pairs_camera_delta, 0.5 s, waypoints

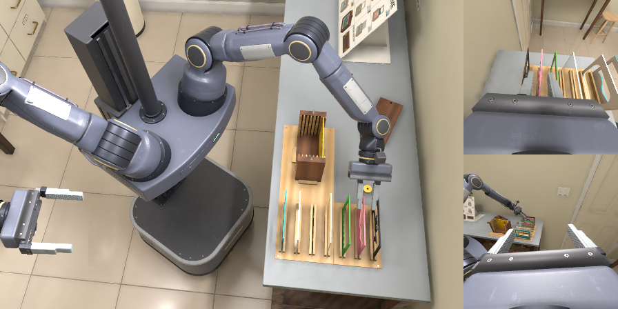R -325 135 928, 99 7 13, 3 79 -62, 110. L 380 142 1289, -6 99 11, -99 -7 11, 28. Base. Camera 2169, -6 -48 -87

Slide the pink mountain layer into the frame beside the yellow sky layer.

R: position x=+0 y=+0 z=+0 rotation rx=-0.1 ry=+0.0 rz=+0.0 | L: position x=-3 y=+31 z=+3 rotation rx=-0.1 ry=+0.1 rz=-0.1 | base forward=+0 left=+0 turn_left=+0.0
